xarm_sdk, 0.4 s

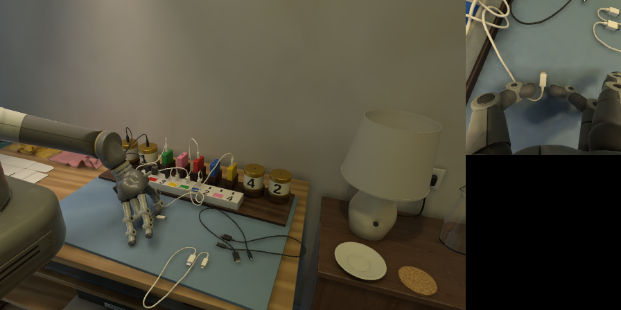R 543 54 22, 7 -53 -84, -96 -25 8, 22, tips 0 -25 158, 30 120 161, 0 21 160, -30 121 160. Base. Camera -74 -423 627, 84 30 -45, 36 -93 4
arm.set_servo_cartesian([542.6, 53.9, 21.7, 174.8, -32.0, -72.4])
arm.set_gripper_position(126)
arm.move_thumb(0.0, -25.2, 158.2)
arm.move_index(30.3, 119.9, 161.2)
arm.move_middle(0.0, 20.6, 160.0)
arm.move_ring(-30.3, 121.2, 160.2)
base.move(0.0, 0.0, 0.0)

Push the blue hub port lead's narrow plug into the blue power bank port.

arm.set_servo_cartesian([542.5, 54.0, 18.8, 175.0, -31.9, -72.7])
arm.set_gripper_position(20)
arm.move_thumb(0.0, -19.5, 155.8)
arm.move_index(30.3, 120.3, 160.6)
arm.move_middle(0.0, 12.9, 156.5)
arm.move_ring(-30.3, 119.8, 161.2)
base.move(0.1, 0.0, 0.0)
